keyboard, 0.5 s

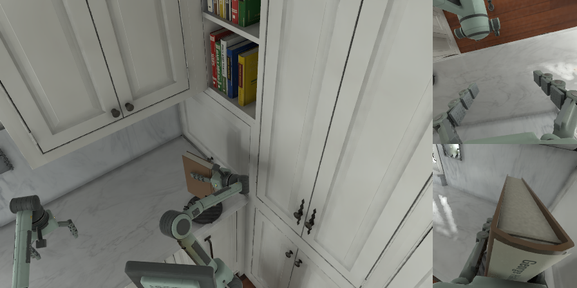R -132 1057 938, -79 28 55, 58 1 82, 33. L -596 990 556, 0 100 0, -80 0 -60, 116. Camera 1331, -3 69 73, 100 5 0

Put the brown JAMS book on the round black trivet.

R> d1 f50 l1 x33
